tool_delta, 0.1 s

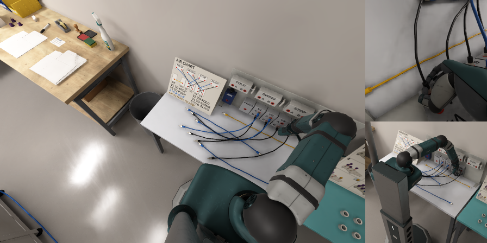R 690 941 369, 78 63 6, -61 72 33, 2, tips 17 35 106, 19 59 108, 7 45 62. Base. Camera 1846, 0 90 44, 100 0 0

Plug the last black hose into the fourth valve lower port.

R503500499500500500504t501497499i500504499m500499501 B500500500
